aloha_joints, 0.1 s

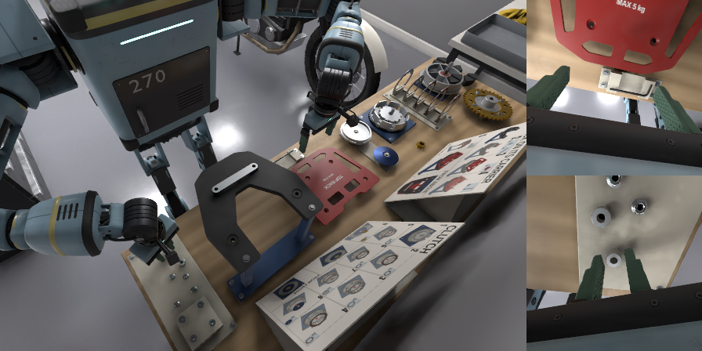R joints 71 51 -88 113 65 -77 44, 372 -234 22, 0 1 -100, 34 -94 -1, 28. L joints 99 63 -102 117 82 -78 56, 389 306 130, 0 -1 -100, 1 -100 1, 110. Torso joints 504. Base. Camera 717 -216 771, -42 39 -82, 63 77 5
[1.723, 1.102, -1.784, 2.048, 1.439, -1.353, 0.971, 1.00, 1.246, 0.893, -1.540, 1.971, 1.127, -1.351, 0.770, 0.25, 0.504, 0.000, 0.000, 0.000]

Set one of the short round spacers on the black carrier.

[1.722, 1.101, -1.784, 2.047, 1.439, -1.352, 0.971, 1.00, 1.245, 0.894, -1.538, 1.969, 1.128, -1.351, 0.775, 0.00, 0.504, 0.000, 0.000, 0.000]
